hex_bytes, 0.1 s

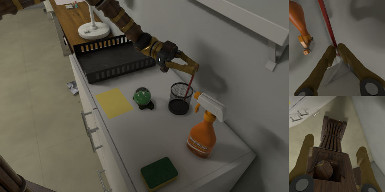R -248 201 185, 0 100 0, -31 0 -95, 100. L 167 399 551, 78 9 -62, 62 0 79, 6. Camera 600, 1 69 72, 100 -2 0

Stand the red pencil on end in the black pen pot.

80080080080080080000085B801806800800800F50
